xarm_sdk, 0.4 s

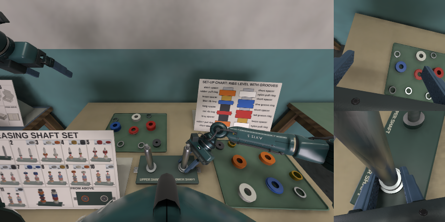R 323 -74 867, -36 64 -68, 87 49 0, 35. L 501 409 1198, 62 0 -79, 0 -100 0, 110. Base. Head 0 41. Camera 113 0 1362, 75 0 -66, 0 -100 0
right.set_servo_cartesian([323.4, -74.1, 867.3, 179.6, -47.0, 119.7])
right.set_gripper_position(269)
left.set_servo_cartesian([501.4, 409.5, 1197.6, -179.8, -38.0, -0.3])
left.set_gripper_position(850)
base.move(0.0, 0.0, 0.0)
head.move(0.0, 41.3)

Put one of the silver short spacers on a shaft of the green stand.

right.set_servo_cartesian([323.4, -75.0, 865.4, 179.9, -46.6, 119.6])
right.set_gripper_position(369)
left.set_servo_cartesian([501.8, 409.1, 1197.3, -179.8, -37.9, -0.3])
base.move(-0.1, 0.0, 0.0)
